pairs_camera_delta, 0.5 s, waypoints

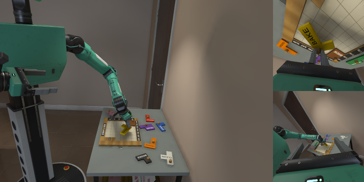R -337 -37 614, 66 -5 75, 64 57 -52, 110. L -58 245 1177, 28 82 50, -48 -33 81, 15. Base. Camera 727, 7 -93 -36

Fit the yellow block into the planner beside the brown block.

R: position x=+0 y=+0 z=-1 rotation rx=+0.0 ry=+0.0 rz=-0.1 | L: position x=+20 y=-15 z=+43 rotation rx=+1.6 ry=-20.2 rz=-7.7 grip=-15 | base forward=+0 left=+0 turn_left=+0.0
